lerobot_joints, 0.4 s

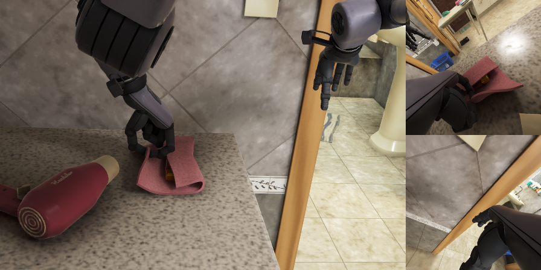R joints 38 -20 33 148 39 -153, 620 57 106, 0 0 -100, 100 0 0, 96, tips 15 -12 123, 26 105 124, 5 106 125, -16 106 122, -40 102 103. L joints 3 23 74 48 -74 -83, 377 400 28, -7 21 -97, -32 92 22, 0, tips 15 -43 109, 22 -59 108, 5 -45 63, -12 -43 56, -28 -40 51. Torso joints 705. Camera -462 206 506, 89 9 -44, 14 -99 8
{"right_j1.pos": 38.4, "right_j2.pos": -19.7, "right_j3.pos": 33.1, "right_j4.pos": 147.7, "right_j5.pos": 39.2, "right_j6.pos": -153.4, "right_grip.pos": 100, "right_thumb_x.pos": 15.0, "right_thumb_y.pos": -12.0, "right_thumb_z.pos": 123.1, "right_index_x.pos": 25.9, "right_index_y.pos": 105.4, "right_index_z.pos": 124.4, "right_middle_x.pos": 5.0, "right_middle_y.pos": 106.3, "right_middle_z.pos": 125.3, "right_ring_x.pos": -16.1, "right_ring_y.pos": 106.2, "right_ring_z.pos": 121.7, "right_little_x.pos": -39.7, "right_little_y.pos": 102.0, "right_little_z.pos": 103.2, "left_j1.pos": 3.4, "left_j2.pos": 23.3, "left_j3.pos": 74.1, "left_j4.pos": 48.2, "left_j5.pos": -74.4, "left_j6.pos": -82.7, "left_grip.pos": 0, "left_thumb_x.pos": 15.0, "left_thumb_y.pos": -43.5, "left_thumb_z.pos": 108.8, "left_index_x.pos": 22.0, "left_index_y.pos": -59.5, "left_index_z.pos": 108.3, "left_middle_x.pos": 5.0, "left_middle_y.pos": -44.8, "left_middle_z.pos": 62.7, "left_ring_x.pos": -11.8, "left_ring_y.pos": -42.7, "left_ring_z.pos": 55.9, "left_little_x.pos": -27.7, "left_little_y.pos": -40.1, "left_little_z.pos": 50.9, "t1.pos": 705.1}

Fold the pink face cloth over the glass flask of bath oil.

{"right_j1.pos": 38.4, "right_j2.pos": -19.7, "right_j3.pos": 33.1, "right_j4.pos": 147.7, "right_j5.pos": 39.2, "right_j6.pos": -153.4, "right_grip.pos": 100, "right_thumb_x.pos": 15.0, "right_thumb_y.pos": -12.0, "right_thumb_z.pos": 123.1, "right_index_x.pos": 25.9, "right_index_y.pos": 105.4, "right_index_z.pos": 124.4, "right_middle_x.pos": 5.0, "right_middle_y.pos": 106.3, "right_middle_z.pos": 125.3, "right_ring_x.pos": -16.1, "right_ring_y.pos": 106.2, "right_ring_z.pos": 121.8, "right_little_x.pos": -39.7, "right_little_y.pos": 102.0, "right_little_z.pos": 103.2, "left_j1.pos": 2.8, "left_j2.pos": 22.2, "left_j3.pos": 77.3, "left_j4.pos": 44.3, "left_j5.pos": -76.0, "left_j6.pos": -79.9, "left_grip.pos": 0, "left_thumb_x.pos": 16.1, "left_thumb_y.pos": -48.8, "left_thumb_z.pos": 105.6, "left_index_x.pos": 21.3, "left_index_y.pos": -55.7, "left_index_z.pos": 106.7, "left_middle_x.pos": 5.0, "left_middle_y.pos": -44.6, "left_middle_z.pos": 62.4, "left_ring_x.pos": -11.6, "left_ring_y.pos": -42.7, "left_ring_z.pos": 55.8, "left_little_x.pos": -27.5, "left_little_y.pos": -40.3, "left_little_z.pos": 50.8, "t1.pos": 705.1}
